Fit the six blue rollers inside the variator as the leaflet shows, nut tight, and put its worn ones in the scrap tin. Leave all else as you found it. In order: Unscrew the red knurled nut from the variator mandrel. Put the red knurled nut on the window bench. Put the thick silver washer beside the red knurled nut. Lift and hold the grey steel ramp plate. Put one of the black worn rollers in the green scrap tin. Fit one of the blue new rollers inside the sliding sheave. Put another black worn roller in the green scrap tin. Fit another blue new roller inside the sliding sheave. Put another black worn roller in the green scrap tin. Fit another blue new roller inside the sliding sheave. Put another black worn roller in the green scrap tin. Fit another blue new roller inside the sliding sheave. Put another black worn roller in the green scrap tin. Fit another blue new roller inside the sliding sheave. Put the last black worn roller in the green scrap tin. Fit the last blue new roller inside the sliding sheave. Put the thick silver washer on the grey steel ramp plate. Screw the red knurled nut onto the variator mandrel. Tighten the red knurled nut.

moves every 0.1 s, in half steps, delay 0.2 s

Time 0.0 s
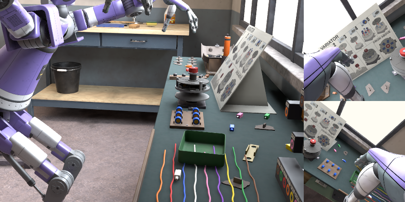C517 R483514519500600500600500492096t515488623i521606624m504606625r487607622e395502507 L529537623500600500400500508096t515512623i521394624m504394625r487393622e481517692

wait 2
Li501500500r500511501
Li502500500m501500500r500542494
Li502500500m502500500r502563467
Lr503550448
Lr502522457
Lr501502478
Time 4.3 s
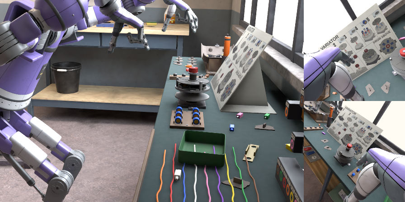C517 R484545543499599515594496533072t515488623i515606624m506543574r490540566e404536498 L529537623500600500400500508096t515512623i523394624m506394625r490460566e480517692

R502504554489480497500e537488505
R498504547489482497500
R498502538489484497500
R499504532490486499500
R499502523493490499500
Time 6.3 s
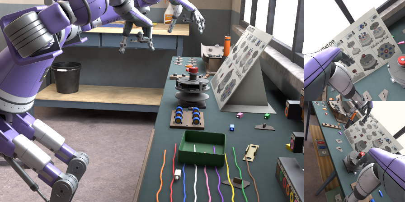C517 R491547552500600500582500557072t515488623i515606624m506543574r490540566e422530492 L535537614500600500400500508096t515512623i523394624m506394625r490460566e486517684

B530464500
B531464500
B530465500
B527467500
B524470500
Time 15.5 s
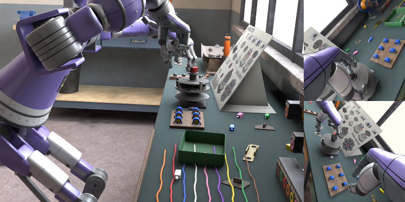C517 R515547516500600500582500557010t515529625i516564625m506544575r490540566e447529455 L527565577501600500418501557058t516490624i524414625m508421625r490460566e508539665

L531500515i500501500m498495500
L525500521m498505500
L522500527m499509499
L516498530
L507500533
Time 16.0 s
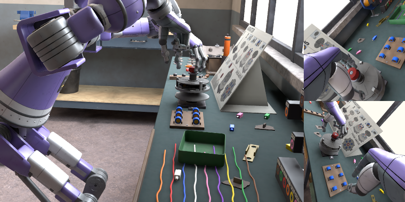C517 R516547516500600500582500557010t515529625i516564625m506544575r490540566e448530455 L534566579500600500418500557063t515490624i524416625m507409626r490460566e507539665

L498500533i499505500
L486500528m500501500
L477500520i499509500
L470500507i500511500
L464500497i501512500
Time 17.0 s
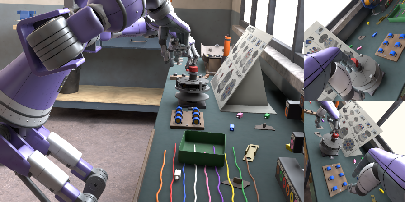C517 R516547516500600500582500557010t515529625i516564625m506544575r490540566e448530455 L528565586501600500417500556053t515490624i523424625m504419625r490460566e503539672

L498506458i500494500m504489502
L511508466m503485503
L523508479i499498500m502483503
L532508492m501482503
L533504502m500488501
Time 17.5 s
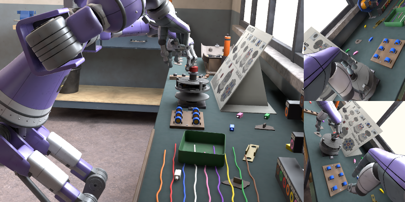C517 R515547516500600500582500557010t515529625i516564625m506544575r490540566e448530455 L527564577501600500418501557055t516490624i524418625m508423624r490460566e507538665

L531500515
L528500521m498503499
L522500527m498508499
L515500531
L507500533m499505500
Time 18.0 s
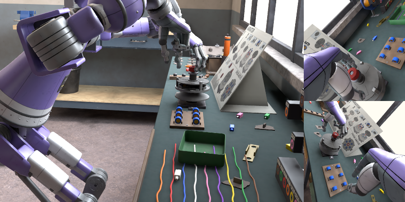C517 R516547516500600500582500557010t515529625i516564625m506544575r490540566e448530455 L535565580500600500418500557062t515490624i524416625m507410625r490460566e507539665

L498500533m500502500
L485500526i499507501
L476500518i500509501
L470500507i500511501
L464500497i501512500
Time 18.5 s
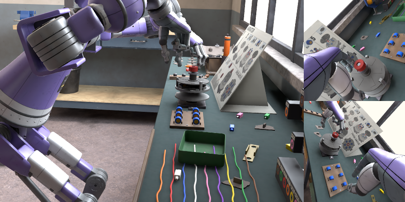C517 R516547516500600500582500557010t515529625i516564625m506544575r490540566e448530455 L536565586500600500418500557062t515490624i523410625m506416625r490460566e503540672

L464500483
L464500472e511492487
L472502465i503500500e517492477
L482502462i503497500e520494471
L489504458i501495500m502495501e522498465
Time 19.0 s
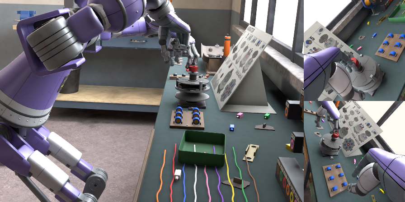C517 R516547516500600500582500557010t515529625i516564625m506544575r490540566e448530455 L529565586500600500417500556054t515490624i522424625m505418625r490460566e503539672

L499506457i500495500m504490502e520498466
L511508466i499496500m503485503
L523508479m503482503
L530508493m501482503
L533504502m500487501
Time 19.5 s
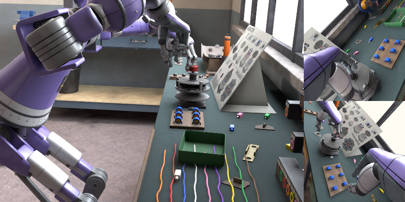C517 R515547516500600500582500557010t515529625i516564625m506544575r490540566e448530455 L527564577501600500418501557055t516490624i524417625m508423624r490460566e507537665

L532500512
L526500518m498502500
L515500515m498508499
L506500506m498508499
Lm499505499
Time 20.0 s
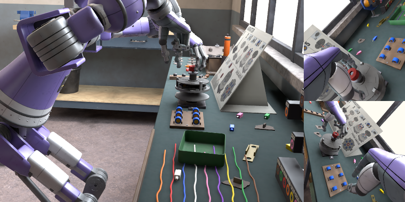C517 R516547516500600500582500557010t515529625i516564625m506544575r490540566e448530455 L535565579500600500418500557062t515490624i524416625m507409626r490460566e507538665

Lm500502500
L501500502
L505500513
L507500526m500502500
L505500534i499502500m500501500
L498500533i498505500
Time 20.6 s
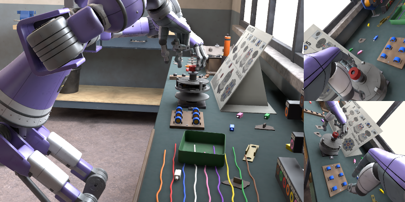C517 R516547516500600500582500557010t515529625i516564625m506544575r490540566e448530455 L536565580500600500418500557060t515490624i524415625m506416625r490460566e507539666

L488500527i498508501
L478500519i499510501
L471500509i500512500
L464500497i501512500
L465500485
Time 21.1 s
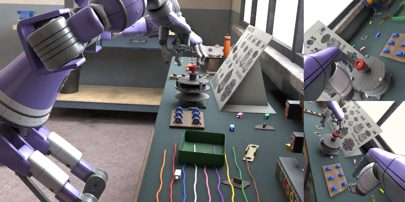C517 R516547516500600500582500557010t515529625i516564625m506544575r490540566e448530455 L535564587500600500417500557061t515490624i522411625m506417625r490460566e503539672

L465500473i504505500
L473502467i503498500
L482502462i503496500e519488472
L489504458i501495500m502495501e520490466
L500506459i500495500m502489502
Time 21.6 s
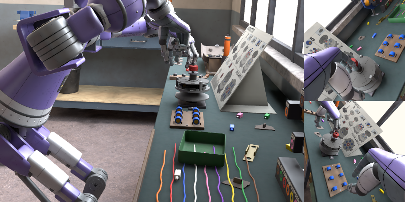C517 R516547516500600500582500557010t515529625i516564625m506544575r490540566e448530455 L528564585501600500417500556053t515490624i523423625m503421624r490460566e504538671

L514508467m503485503
L523508480i499498500m503482503
L531508494m502483502
L531502503m500491500
L530500513
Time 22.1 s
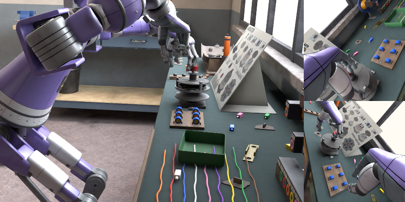C517 R515547516500600500582500557010t515529625i516564625m506544575r490540566e448530455 L528564577500600500418500557058t516490624i524417625m508417625r490460566e508537664

L527500517m498505500
L531500503m498508500
L534500486
L523500483
hold
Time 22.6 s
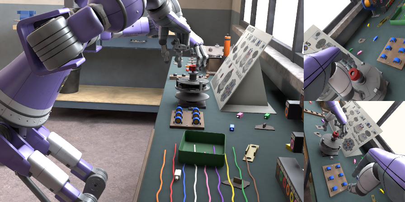C517 R516547516500600500582500557010t515529625i516564625m506544575r490540566e448530455 L536564579500600500418500557060t515490624i524417625m507413626r490460566e508538665

L500500500
hold
Lt500497500i500503500m500503500
Lt500495500i500505500m500505500
Lt500495500i500505500m500505500
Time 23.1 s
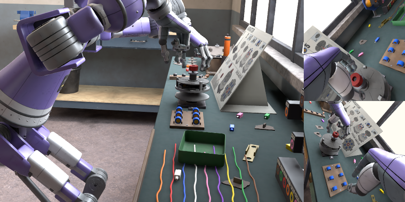C517 R516547516500600500582500557010t515529625i516564625m506544575r490540566e448530455 L539564577500600500418500557059t515490624i524417625m506416626r490460566e509538662

Lt500495500i500505500m500505500
Lt499496500i500505500m500505500
Lt499496500i500505500m500505500
Lt500496500i500505500m500505500
Lt500496500i500505500m500505500
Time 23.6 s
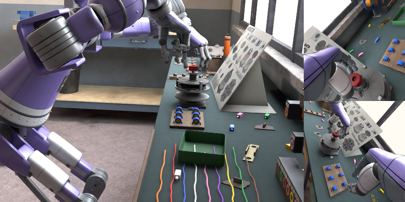C517 R516547516500600500582500557010t515529625i516564625m506544575r490540566e448530455 L539564577500600500418500557043t515483624i523425625m506424626r490460566e509538662

Lt500496500i500505500m500506500
Lt500496500i500505500m500506500
Lt500496500i500505500m500506500
Lt500496500i500505500m500506500
Lt500496500i500505500m500506500
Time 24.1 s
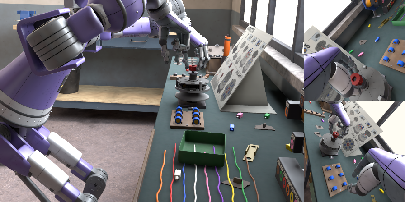C517 R516547516500600500582500557010t515529625i516564625m506544575r490540566e448530455 L539564577500600500418500557031t515478624i523432625m506432626r490460566e509538662

Lt500501500i500505500m500500499
Lt500494499i500502499m500504498r500500499
Lt501487497i499504498m500507497r500500497
L500500500500496500500i499504498
L500492500500480500500r500500497
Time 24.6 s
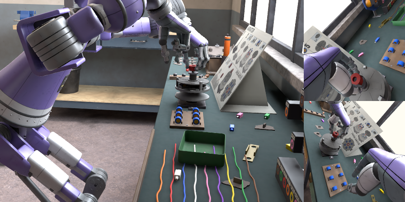C517 R516547516500600500582500557010t515529625i516564625m506544575r490540566e448530455 L539564577500600500418500557024t515475624i524437625m506436626r490460565e509538662

L500482500500466500500i499505499r500500497
L501466502500474500500
L502456508r500500497
L509462529500500500500e489480522
L517478557500504500500r500499497e476492547
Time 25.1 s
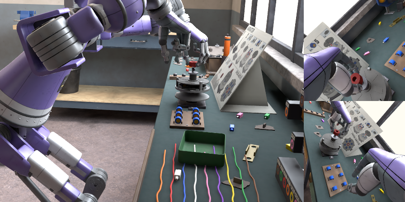C517 R516547516500600500582500557010t515529625i516564625m506544575r490540566e448530455 L539559577500600500409500542023t515474624i523437625m507436626r490460561e510536660

L525494584500506500500e460504569
L529504600500508500500
L530518602500510500500m499507497r500499498
L530530597500510500500t501487497i499506498m499508497
L525552584500510500500t501485496i499507498m499509497r500499499
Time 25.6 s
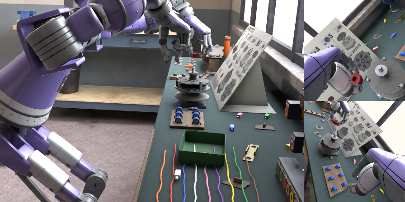C517 R516547516500600500582500557010t515529625i516564625m506544575r490540566e448529455 L545556595500600500411500547023t515474624i523437625m507436626r490459557e503534672

L518576563500510500500t501484496
L510596535500510500500r500499500
L505604513500510500500
L502602504502508499500t500487496i499505498m500507497e483530511
L500588500502504499500t500489498i500504499m500506498
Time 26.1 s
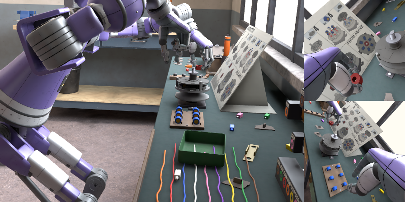C517 R516547516500600500582500557010t515529625i516564625m506544575r490540566e447529455 L550571611500600500416500554022t515474624i523437625m506436626r490457556e490544686

L500570500500502500500t500489497m500507497
L498558501m500506498
L500540500
L500526500
L500512500
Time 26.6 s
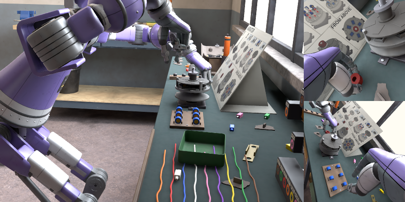C517 R516547516500600500582500557010t515529625i516564625m506544575r490540566e448530455 L550594612500600500418500557023t515474624i524437625m506436626r490457556e487551687

L500504500
hold
hold
Lt500495499i499502499m500503499
Lt500501500i500501500m500501500
Li500499500m500499500
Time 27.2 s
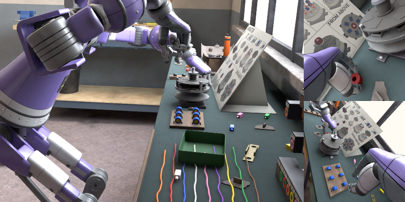C517 R516547516500600500582500557010t515529625i516564625m506544575r490540566e448530455 L550596612500600500418500557023t515474624i524437625m506436626r490457556e487552687

Lt500501500i500498500m500498500
Lt500501500i500497500m500497500
Lt500502500i500497500m500497500
Lt500508500i500490500m500490499r500502504
Lt500508500i500489500m500490499r500501505
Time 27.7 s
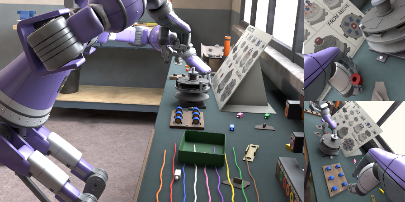C517 R516547516500600500582500557010t515529625i516564625m506544575r490540566e448530455 L550596612500600500418500557028t515477624i524434625m506433626r490457556e487552687

Lt500505500r500501505
Lr500501505
Lr500501505
Lr500501504
L500490500
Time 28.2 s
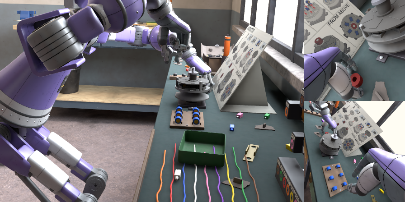C517 R516547516500600500582500557010t515529625i516564625m506544575r490540566e448530455 L550596612500600500418500557046t515484624i524423625m506423625r490459563e487552687

L500474500
L500446500
L500418500
L500398500
L499392498e518458490
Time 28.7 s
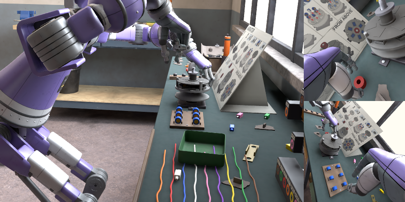C517 R516547516500600500582500557010t515529625i516564625m506544575r490540566e448530455 L550588612500600500418500557046t515484624i524423625m506423625r490460566e487550687

L497394486e522456486
L490404465
L482424437
L474454414
L471480400
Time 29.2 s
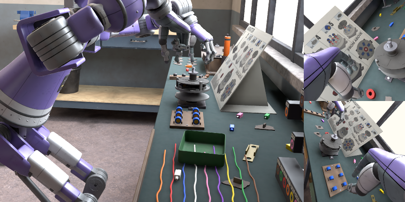C517 R516547516500600500582500557010t515529625i516564625m506544575r490540566e448530455 L548562607500600500418500557046t515484624i524423625m506423625r490460566e493540684

L468494395e550482434
L471506404
L475520416
L483534443
L492544473
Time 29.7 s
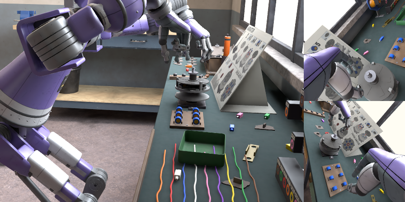C517 R516547516500600500582500557010t515529625i516564625m506544575r490540566e448529455 L541558584500600500418500557046t515484624i524423625m506423625r490460566e506535668

L497542495
L500534500
L500520500
L500510500
hold
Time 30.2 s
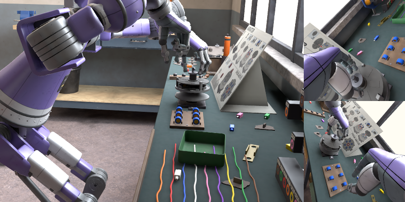C517 R516547516500600500582500557010t515529625i516564625m506544575r490540566e448530455 L539568577500600500418500557046t515484624i524423625m506423625r490460566e509540663

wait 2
Lt500495500i500505500m500505500
hold
Lt500495500i500505500m500505500
Lt500496500i500505500m500505500
Lt500496500i500505500m500505500
